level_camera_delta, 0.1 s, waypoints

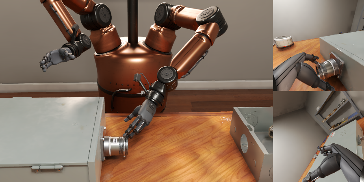R -263 342 945, 35 -5 -94, -93 11 -35, 81, tips 13 -10 103, 18 89 104, 3 90 105, -11 90 102. L -32 533 827, -71 71 -3, -4 0 100, 81, tips 13 10 103, 20 -89 104, 5 -81 106, -8 -34 55. Camera 634, 0 44 90, 100 0 0

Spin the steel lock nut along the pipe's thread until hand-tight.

R500500499 L493531485501500500500t500501500i500499500m501492499r500500500
